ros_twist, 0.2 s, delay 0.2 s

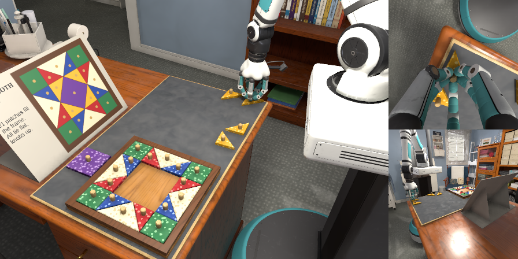R 339 -271 42, 0 0 -100, 62 79 0, 12, tips 0 -13 147, 15 -5 147, 8 12 147, -9 12 147, -14 -5 147. Base. Camera 241 770 704, 23 -74 -63, -95 -30 1

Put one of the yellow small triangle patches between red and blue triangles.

twist: {linear: {x: 0.000, y: 0.000, z: 0.021}, angular: {x: 0.00, y: 0.00, z: 0.00}}
gripper: {position: 0.000}
thumb: {thumb_x: 0.000, thumb_y: 0.007, thumb_z: -0.006}
index: {index_x: -0.013, index_y: 0.006, index_z: -0.008}
middle: {middle_x: -0.009, middle_y: -0.011, middle_z: -0.009}
ring: {ring_x: 0.007, ring_y: -0.010, ring_z: -0.009}
little: {little_x: 0.006, little_y: 0.001, little_z: -0.008}
cmd_vel: {linear: {x: 0.000, y: 0.000}, angular: {z: 0.00}}
